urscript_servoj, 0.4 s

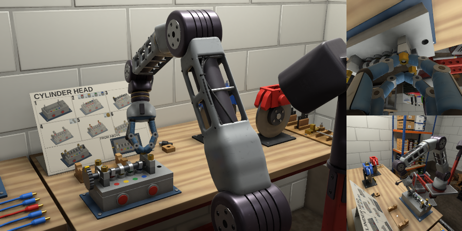R joints 69 29 90 9 88 105, 519 -431 138, -2 47 -88, -100 -5 -1, 10, tips 18 -13 146, 18 13 146, -18 4 145, -18 -5 145. Torso joints 277. Base. Camera 550 650 591, -11 -95 -30, -99 12 -1
servoj([1.2095, 0.5077, 1.5772, 0.1503, 1.5309, 1.8364])
rq_move(235)
set_thumb([0.018, -0.013, 0.146])
set_index([0.018, 0.013, 0.146])
set_middle([-0.018, 0.004, 0.145])
set_ring([-0.018, -0.005, 0.145])
set_torso([0.277])
set_base([0.000, 0.000, 0.0000])

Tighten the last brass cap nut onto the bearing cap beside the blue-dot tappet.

servoj([1.3447, 0.3577, 1.8222, 0.4983, 1.2025, 2.5057])
rq_move(255)
set_thumb([0.019, 0.019, 0.125])
set_index([0.018, -0.032, 0.113])
set_middle([-0.018, -0.036, 0.111])
set_ring([-0.018, 0.037, 0.111])
set_base([0.000, 0.000, 0.0003])
